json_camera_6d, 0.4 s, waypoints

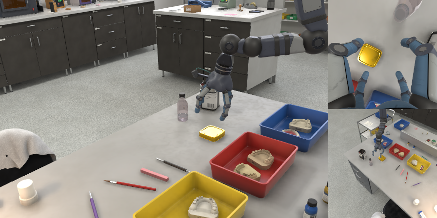R 181 -3 1222, -18 87 46, 86 -8 50, 115, tips 0 -66 146, 65 0 147, 0 66 147, -66 0 147. Camera 600, -5 -91 -41
{"arm": {"position": [0.181, -0.003, 1.222], "rotation": [-0.468, -0.490, 0.735, 0.864, -0.082, 0.496], "gripper": 0.115, "thumb": [0.000, -0.066, 0.146], "index": [0.065, 0.000, 0.147], "middle": [0.000, 0.066, 0.147], "ring": [-0.066, 0.000, 0.147]}}

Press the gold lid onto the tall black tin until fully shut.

{"arm": {"position": [0.177, 0.045, 1.191], "rotation": [-0.716, -0.362, 0.597, 0.690, -0.235, 0.685], "gripper": 0.116, "thumb": [0.000, -0.065, 0.147], "index": [0.066, 0.000, 0.147], "middle": [0.000, 0.066, 0.146], "ring": [-0.066, 0.000, 0.147]}}
